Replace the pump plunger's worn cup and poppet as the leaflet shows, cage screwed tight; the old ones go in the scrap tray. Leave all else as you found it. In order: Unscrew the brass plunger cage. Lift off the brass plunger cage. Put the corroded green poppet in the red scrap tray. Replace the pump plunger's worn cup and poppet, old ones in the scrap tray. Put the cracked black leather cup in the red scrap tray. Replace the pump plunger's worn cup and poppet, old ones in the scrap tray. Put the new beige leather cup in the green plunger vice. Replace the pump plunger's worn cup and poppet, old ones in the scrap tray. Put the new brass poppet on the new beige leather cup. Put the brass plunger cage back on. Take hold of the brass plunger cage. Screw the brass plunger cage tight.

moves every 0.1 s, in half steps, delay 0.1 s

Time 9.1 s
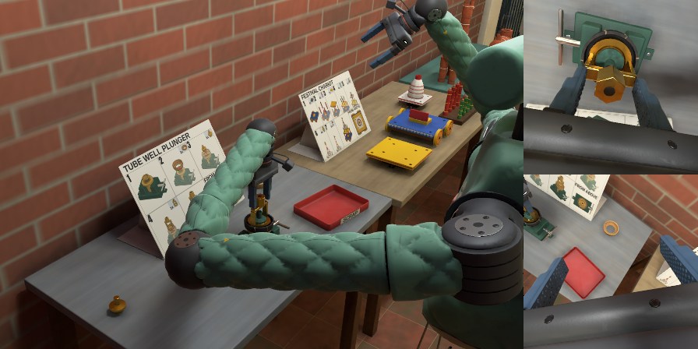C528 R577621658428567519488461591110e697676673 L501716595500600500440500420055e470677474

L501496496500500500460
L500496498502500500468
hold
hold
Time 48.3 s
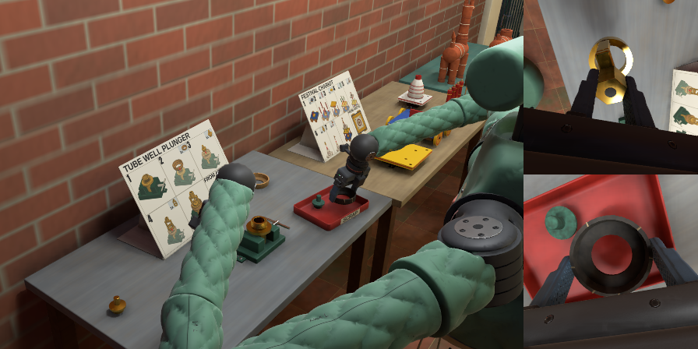C528 R570742653481595526579499561088e698661676 L473698506472595514446472579029e481663373

R500516498
R502524498
R502530498
R500530498
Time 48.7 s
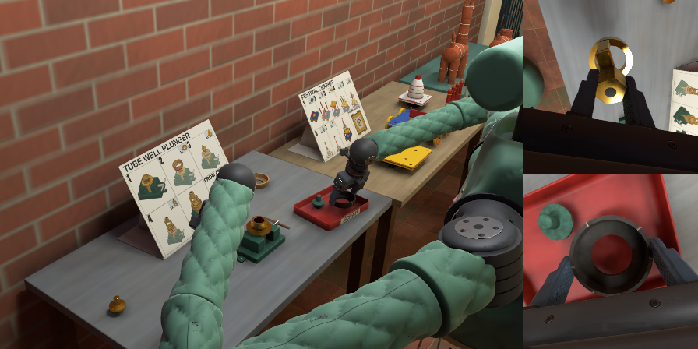C528 R570747653481595526579499561088e697663676 L473698506472595514446472579029e481663373

R500528498
R502518498
hold
hold
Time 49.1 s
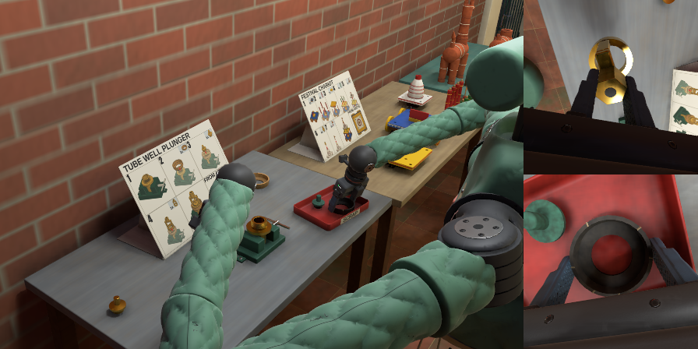C528 R570752653481595526579499561088e696666676 L473698506472595514446472579029e481663373

hold
R500498498500500500516
hold
hold
hold
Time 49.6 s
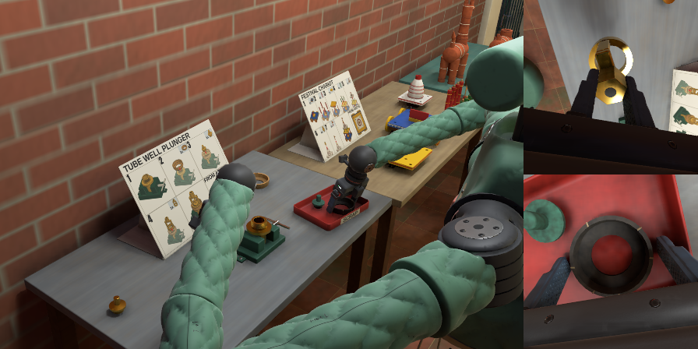C528 R570753653481595526579499561104e696666676 L473698506472595514446472579029e481663373

R501480496
R501450496
R489428504
R469424517500496500500
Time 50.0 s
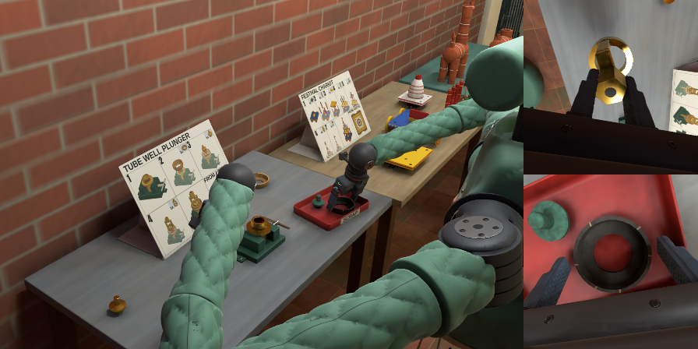C528 R570748653481595526579499561104e697664676 L473698506472595514446472579029e481663373

R442436530500494500500e462534509
R421458543500494500500
R408476550500494502500
R408490550502494502500
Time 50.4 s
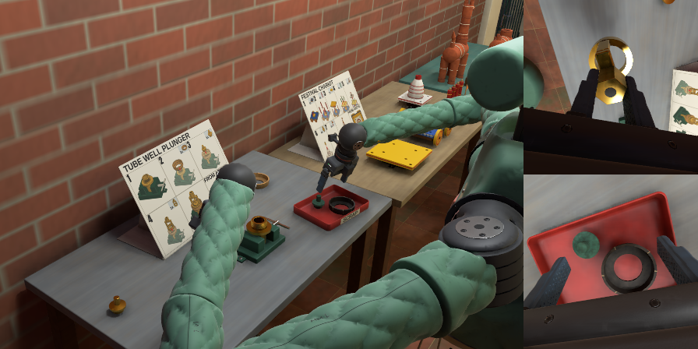C528 R558735659480595525577500564104e690668677 L473698505472595514446472579029e481663373

R406492550502494500500
R406494548502496500500
R404494550502496502500
R408494550502494502500
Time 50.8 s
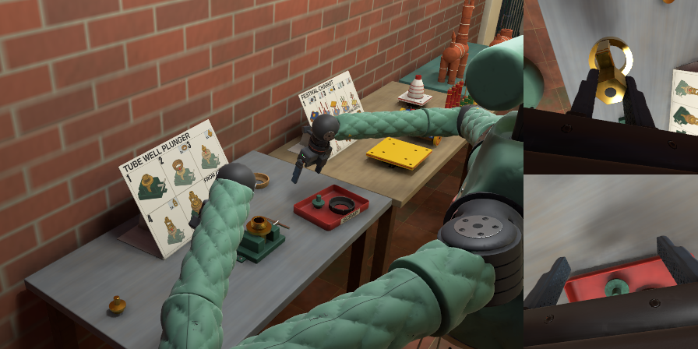C528 R537734671479595524574500567104e674684678 L473698506472595514446473579029e481663373

R408494550504494503500
R408494550504494503500
R408496550502494500500
R408500550502496500500
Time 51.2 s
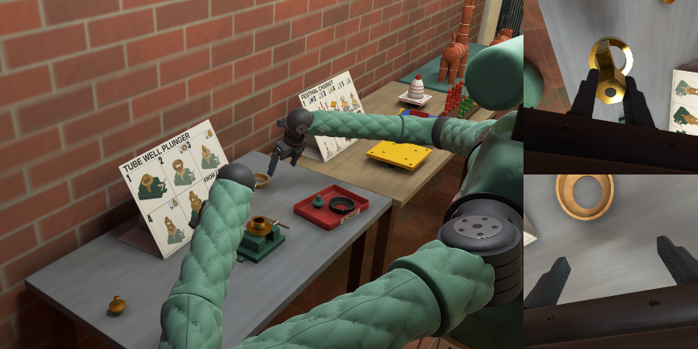C528 R516734682477594523571500571104e655694677 L473698506472595514446472579029e481663373

R419508542502496502500
R439514534504496503500
R466512520
R486506508
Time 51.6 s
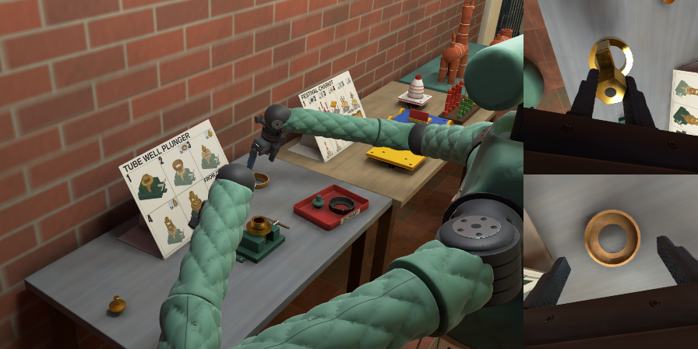C528 R499736692476594523568500573104e638698674 L473698506473595514446473579029e481663373

hold
hold
R500498498500500500500
R502510500500500500506
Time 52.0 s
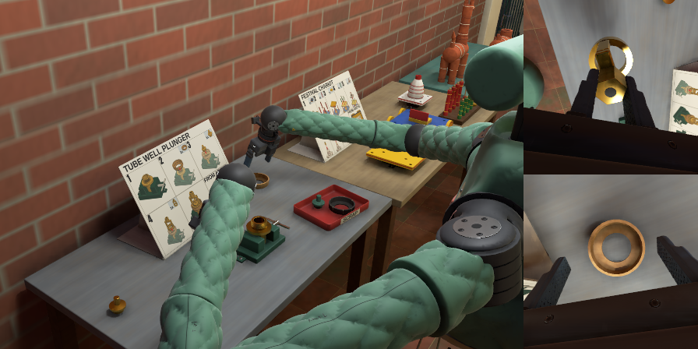C528 R497737693475594523568500573104e636699674 L473698505472595514446472579029e481663373

R504534503
R506552503
R506560501
R504554501
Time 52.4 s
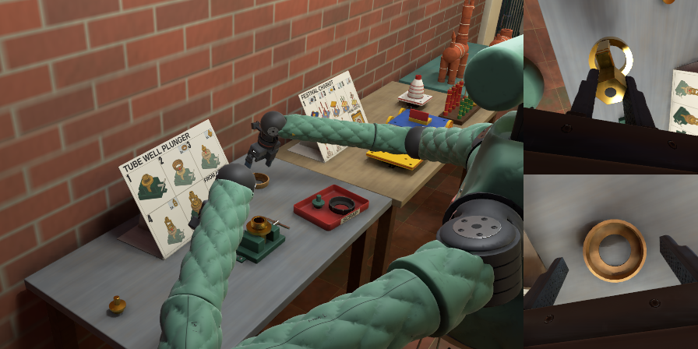C528 R497744693475594523568500573110e637701673 L473698506472595514446472579029e481663373

R502538500
R502520498
hold
hold
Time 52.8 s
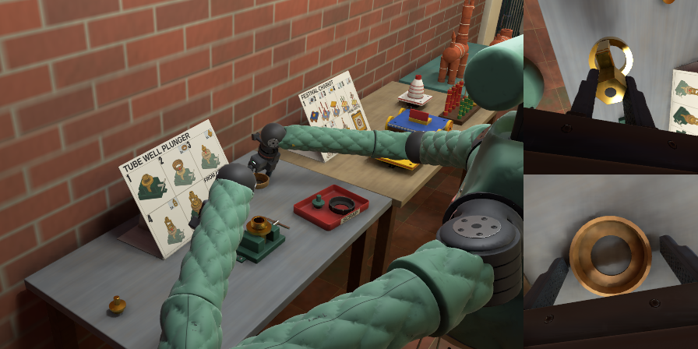C528 R497753694475594523568500573110e638704672 L473698506472595514446472579029e481663373

hold
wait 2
R501496496
hold
hold
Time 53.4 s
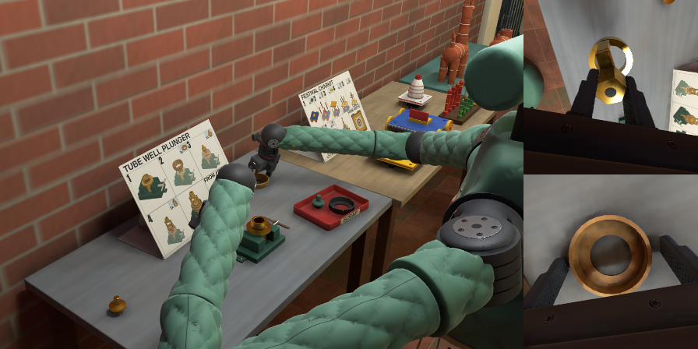C528 R497753694475594523568500573110e638704672 L473698506472595514446472579029e481663373

hold
R500496498500500500460
R500496498500500500460
R500496498500500500460
R502496498500500500460
